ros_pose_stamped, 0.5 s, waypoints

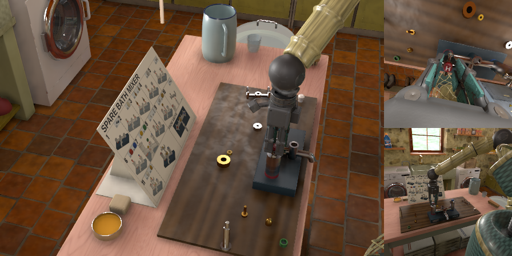R 641 17 1024, 0 0 -100, -29 -96 0, 29. Base. Camera 796 1008 1925, 6 -75 -65, -100 -7 0
pose: {position: {x: 0.6413, y: 0.0171, z: 1.0236}, orientation: {x: -0.989, y: 0.147, z: 0.000, w: 0.001}}
gripper: {position: 0.0291}
base: {forward: 0.0000, left: 0.0000, turn_left: 0.000}

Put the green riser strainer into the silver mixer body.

pose: {position: {x: 0.6379, y: 0.0539, z: 1.0498}, orientation: {x: -0.990, y: 0.138, z: 0.000, w: 0.001}}
base: {forward: 0.0001, left: 0.0000, turn_left: 0.000}
